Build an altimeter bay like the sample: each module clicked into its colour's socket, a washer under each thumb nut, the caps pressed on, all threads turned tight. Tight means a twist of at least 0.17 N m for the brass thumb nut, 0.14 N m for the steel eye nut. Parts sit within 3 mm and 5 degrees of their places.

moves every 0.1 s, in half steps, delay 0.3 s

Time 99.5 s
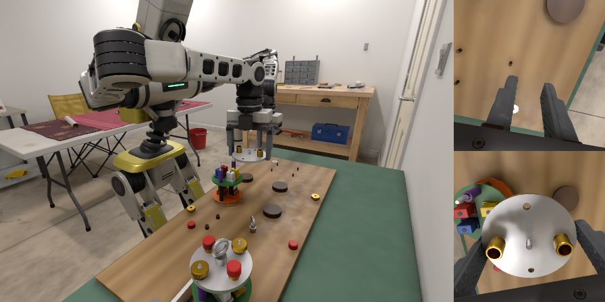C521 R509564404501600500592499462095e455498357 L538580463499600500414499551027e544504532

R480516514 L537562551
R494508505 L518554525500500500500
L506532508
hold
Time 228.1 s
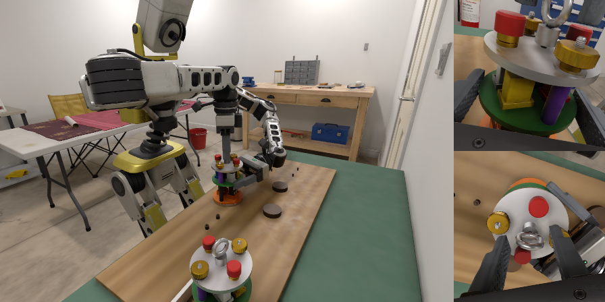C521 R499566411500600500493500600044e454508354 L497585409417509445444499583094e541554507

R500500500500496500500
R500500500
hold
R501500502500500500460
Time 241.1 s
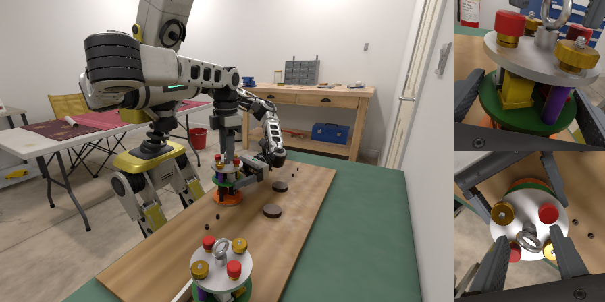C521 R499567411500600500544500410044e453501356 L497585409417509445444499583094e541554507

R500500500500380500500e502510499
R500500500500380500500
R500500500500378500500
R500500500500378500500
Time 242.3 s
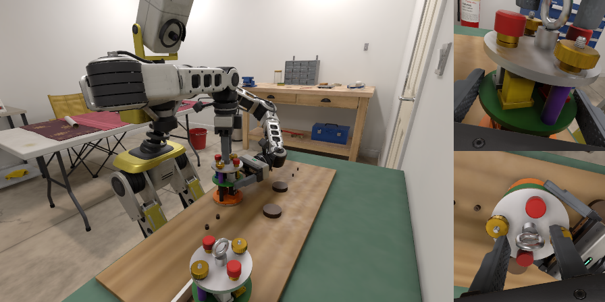C521 R499567411500600500503500600044e454509354 L497585409417509445444499583094e541554507

hold
hold
hold
R500500500502500499460
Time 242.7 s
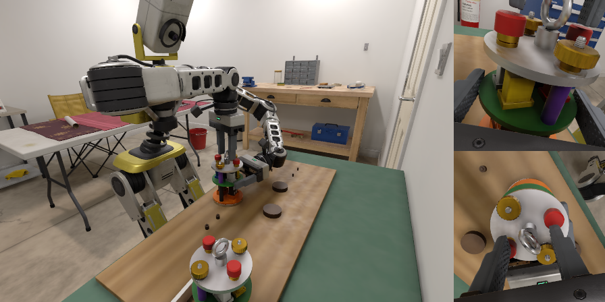C521 R498567411500600500441500581044e454511354 L497585409417509445444499583094e541554507

R500500500502500499460
R500500500500500500477
hold
R501500502500526500500
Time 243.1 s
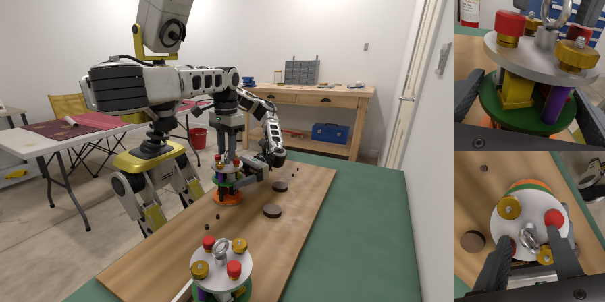C521 R499567411500600500441500581023e454511354 L497585409417509445444499583094e541554507

R500500500500574500500e498486501
R500500500499608498500
R500500500499620498500
R502500499500622500500
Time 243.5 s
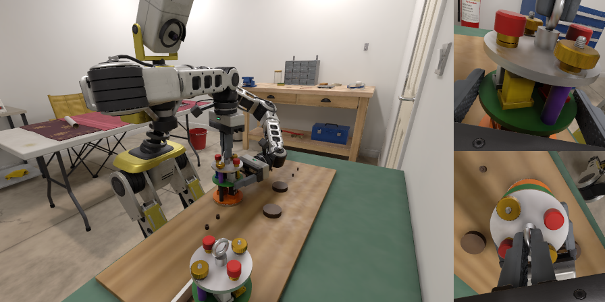C521 R499567411500600500447500585006e454511354 L497585409417509445444499583094e541554507

R502500499500620500500
R502500499500620500500e499484503
R500500500500622500500
R500500500500622500500
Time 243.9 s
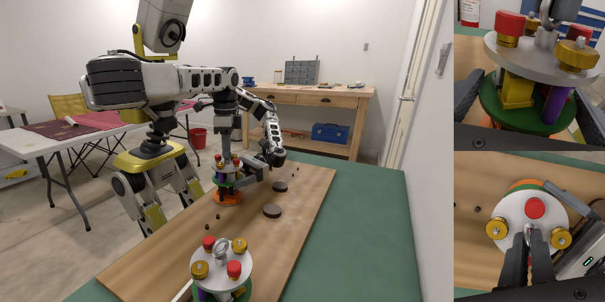C521 R499567411500600500527500596006e454508354 L497585409417509445444499583094e541554507

R499500498500620500500
R499500498500620500500
R499500498500622500500e500484504
R499500498500622500500
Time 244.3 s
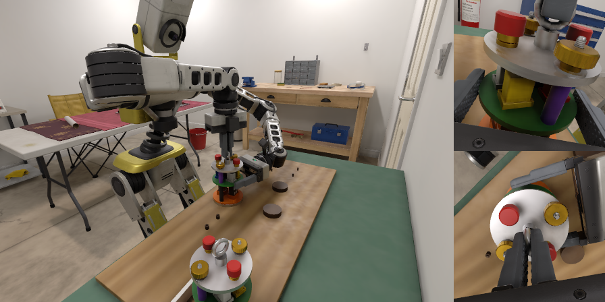C521 R499567411500600500595500530006e454505355 L497585409417509445444499583094e541554507

R499500498500622500500
R499500498500620500500
R500500500500620500500e501482506
R500500500500622500500
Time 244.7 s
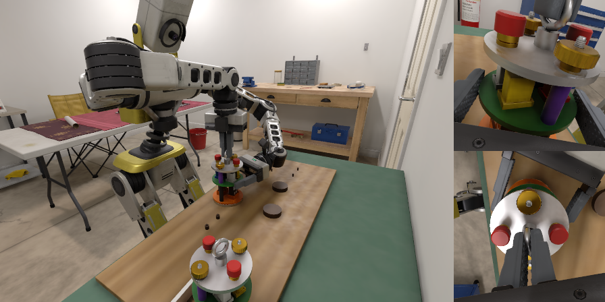C521 R499567411500600500589500455006e453503355 L497585409417509445444499583094e541554507

R498500501500622500500
R498500501500620500500
R498500501500620500500e499480507
R500500500501622502500
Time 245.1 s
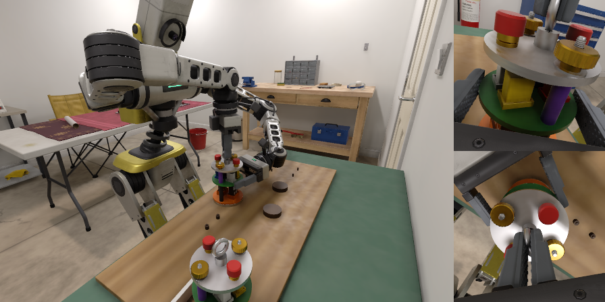C521 R499567411501600500521500402006e453500356 L497585409417509445444499583094e541554507

R498500501501622502500
R498500501500620500500
R498500501500620500500e500476509
R500500500500622500500
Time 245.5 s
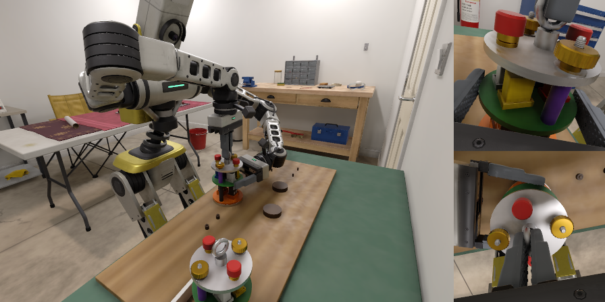C521 R499567411500600500438500422006e453496357 L497585409417509445444500583094e541554507

R501500502500622500500
R501500502500594500500
R501500502500546500500
hold
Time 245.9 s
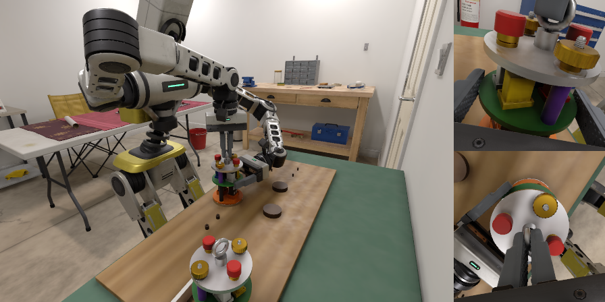C521 R499567411500600500400500499006e453492359 L497585409417509445444499583094e541554507

hold
R500500500502500499538
hold
R500500500500500500500
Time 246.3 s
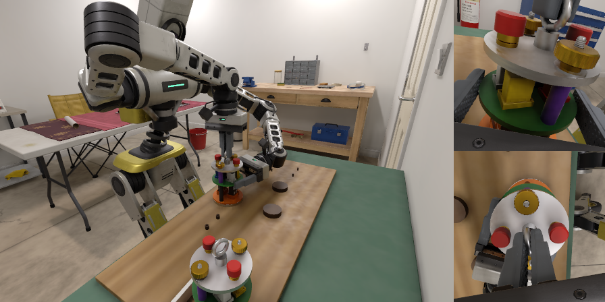C521 R499567411500600500409500540006e453490360 L497585409417509445444500583094e541554507

hold
R500500500500492500500
R500500500500452500500
R500500500500406500500
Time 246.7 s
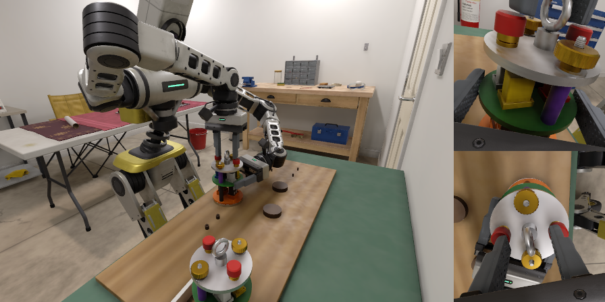C521 R499567411500600500409500540044e453490359 L497585409417509445444499583094e541554507

R500500500500384500500
R500500500500380500500e502518495
R500500500499380498500
R500500500499378498500
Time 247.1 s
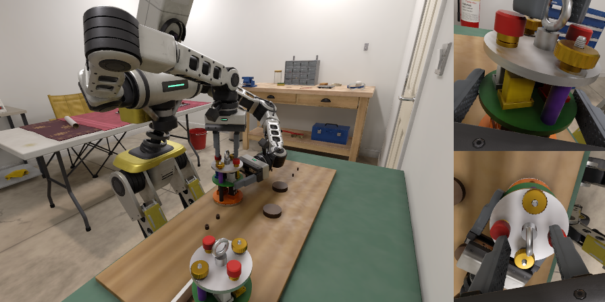C521 R499567411500600500400500496044e453494358 L497585409417509445444499583094e541554507

R500500500500378500500
R500500500500380500500e501512497
R500500500500380500500
R498500501500378500500
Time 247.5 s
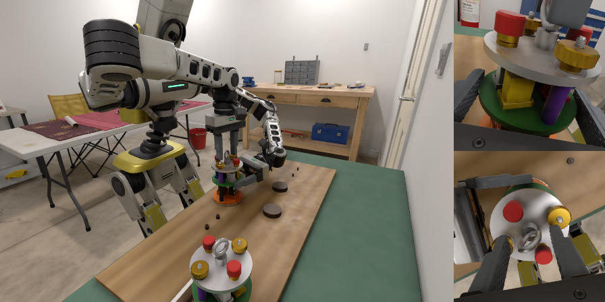C521 R499567411500600500431500427044e453497357 L497585409417509445444499583094e541554507

R500500500500378500500
R500500500500380500500
R500500500500380500500e501510497
R500500500500380500500
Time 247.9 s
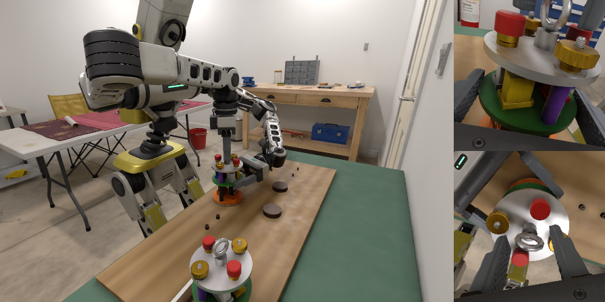C521 R499567411500600500513500401044e453500356 L497585409417509445444499583094e541554507

R500500500500380500500
R500500500500378500500
R500500500499378498500e498508496
R498500501500380500500
